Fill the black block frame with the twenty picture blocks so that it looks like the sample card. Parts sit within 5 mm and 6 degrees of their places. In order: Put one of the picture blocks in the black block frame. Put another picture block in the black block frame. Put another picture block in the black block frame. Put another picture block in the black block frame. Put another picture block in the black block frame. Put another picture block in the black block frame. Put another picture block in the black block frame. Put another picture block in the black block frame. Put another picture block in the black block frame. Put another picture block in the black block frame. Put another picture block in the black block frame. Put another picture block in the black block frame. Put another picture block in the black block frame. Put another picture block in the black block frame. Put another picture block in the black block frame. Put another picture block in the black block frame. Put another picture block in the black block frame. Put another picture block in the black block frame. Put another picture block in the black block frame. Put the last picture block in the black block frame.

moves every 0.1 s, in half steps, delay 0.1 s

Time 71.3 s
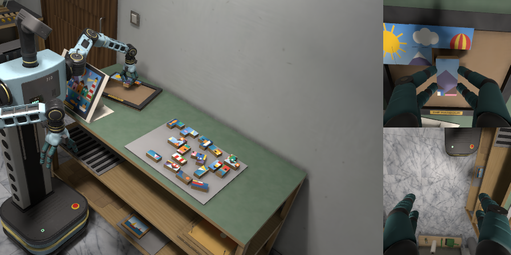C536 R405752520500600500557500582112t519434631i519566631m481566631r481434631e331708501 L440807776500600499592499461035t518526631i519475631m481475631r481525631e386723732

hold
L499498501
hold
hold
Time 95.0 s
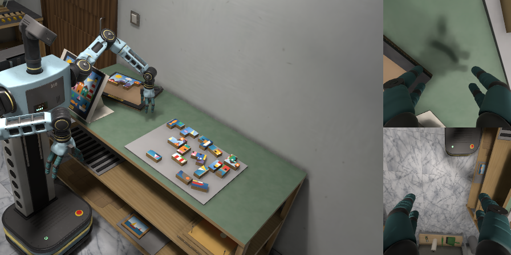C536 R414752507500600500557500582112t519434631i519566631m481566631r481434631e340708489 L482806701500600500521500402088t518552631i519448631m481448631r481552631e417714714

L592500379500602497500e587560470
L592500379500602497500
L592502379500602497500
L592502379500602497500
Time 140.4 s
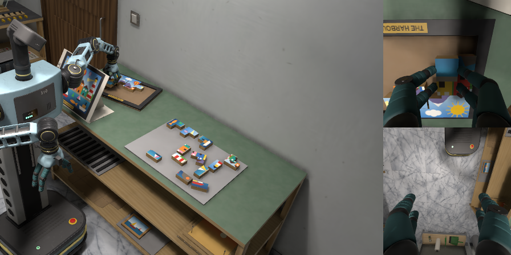C536 R408752490500600500557500582112t519434631i519566631m481566631r481434631e334708473 L414808768500600499410500543034t519525630i519474631m481474631r481525631e393720702

L496510501e490516501
L499512499e492514500
L499514499e496516501
L499514499e496516501
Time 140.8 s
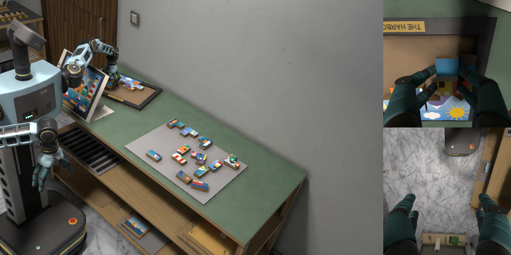C536 R407752490500600500557500582112t519434631i519566631m481566631r481434631e334708473 L414810768500600500410501543034t519525630i519474631m481474631r481525631e392722702

L497514500e499516501
L497510503e496516499
L493506507e497518500
L490502507e499518501
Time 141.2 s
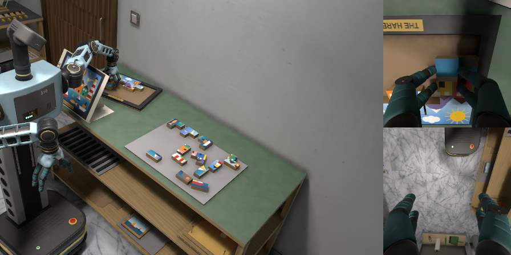C536 R408752490500600500557500582112t519434631i519566631m481566631r481434631e334708473 L414812768500600500410500543034t519525630i519474631m481474631r481525631e391725703

Le493514501
L494500503t500494498i500513496m500512496r500489497
Lt500498500i500505499m500505499r500496500
Lt500501500i500499500m500499500r500501500
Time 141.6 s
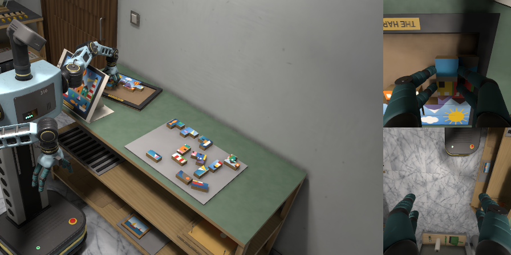C536 R408752490500600500557500582112t519434631i519566631m481566631r481434631e334708473 L413812769500600500410500543035t519525630i519474631m481474631r481525631e390727703

Lt500503500i500497500m500497500r500503500
Lr500503500
hold
hold
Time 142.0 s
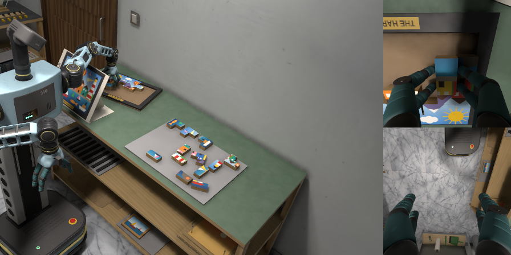C536 R408752490500600500557500582112t519434631i519566631m481566631r481434631e334708473 L413812769500600500410500543040t519527630i519471631m481471631r481526631e390727703

hold
Lr500503500
hold
L500500497
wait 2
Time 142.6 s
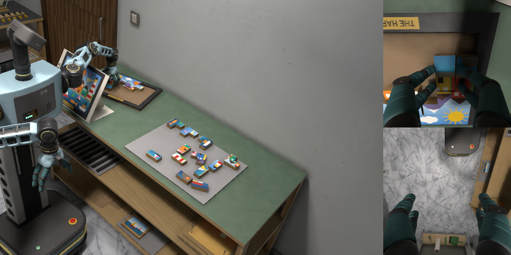C536 R408752490500600500557500582112t519434631i519566631m481566631r481434631e334708473 L413812769500600500410500543041t519528630i519471631m481471631r481529631e390726703

L499500499
hold
Lr500501501
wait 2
L499494499
L500486497t500505500i500495500m500496500r500506500
L507482487500504500500t500514501i500487500m500487500r500516500
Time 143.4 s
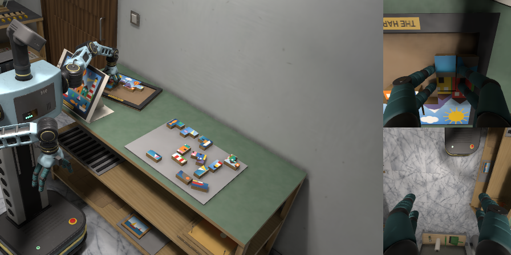C536 R408752490500600500557500582112t519434631i519566631m481566631r481434631e334708473 L413811769500600500410500543043t519529630i519470631m481471631r481530631e390726703

L517480472500512500500r500513500e483460497
L536480443500524500500r500508500
L557482415500536500500t500504500
L575484388500548500500
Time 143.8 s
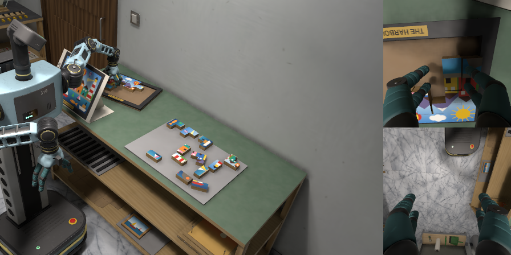C536 R407752490500600500557500582112t519434631i519566631m481566631r481434631e334708473 L418809762500600500414500552067t519541631i519459631m481459631r481542631e388717702

L587486369499556499500
L597490356499560499500m500499500e509430480
L600490350499562499500
L602492349499562499500
